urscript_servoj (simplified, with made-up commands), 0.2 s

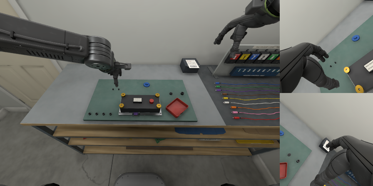R joints -12 129 28 107 108 -58 37, 501 -300 383, 0 0 -100, 100 0 0, 81, tips 13 -11 103, 20 89 104, 5 90 105, -8 34 56, -18 32 50. L joints 132 33 -127 120 75 -59 89, 501 101 236, 0 0 -100, -100 0 0, 57, tips 13 -4 105, 20 -75 105, 5 -72 105, -8 -34 55, -18 -33 50. Torso joints 744. Base. Head 0 49. Camera 132 -1 561, 66 0 -75, 0 -100 0
right: servoj([-0.2152, 2.2519, 0.4873, 1.8634, 1.8931, -1.0080, 0.6419])
right: rq_move(0)
right: set_thumb([0.013, -0.011, 0.103])
right: set_index([0.020, 0.089, 0.104])
right: set_middle([0.005, 0.090, 0.105])
right: set_ring([-0.008, 0.034, 0.056])
right: set_little([-0.018, 0.032, 0.050])
left: servoj([2.3015, 0.5811, -2.2089, 2.0929, 1.3150, -1.0277, 1.5598])
left: rq_move(74)
left: set_thumb([0.013, -0.004, 0.105])
left: set_index([0.020, -0.075, 0.105])
left: set_middle([0.005, -0.072, 0.105])
left: set_ring([-0.008, -0.034, 0.055])
left: set_little([-0.018, -0.033, 0.050])
set_torso([0.744])
set_base([0.000, 0.000, 0.0000])
set_head([0.0010, 0.8496])

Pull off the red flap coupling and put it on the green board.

right: servoj([-0.2156, 2.2527, 0.4880, 1.8623, 1.8940, -1.0084, 0.6416])
right: set_thumb([0.013, -0.010, 0.103])
right: set_ring([-0.008, 0.034, 0.055])
right: set_little([-0.018, 0.032, 0.051])
left: servoj([2.1989, 0.5970, -2.2109, 2.1276, 1.1758, -1.0405, 1.6440])
left: rq_move(94)
left: set_thumb([0.013, -0.007, 0.105])
left: set_index([0.020, -0.071, 0.105])
left: set_middle([0.005, -0.068, 0.105])
left: set_ring([-0.008, -0.034, 0.056])
left: set_little([-0.018, -0.033, 0.051])
set_base([0.000, 0.000, -0.0004])
set_head([-0.0003, 0.8496])
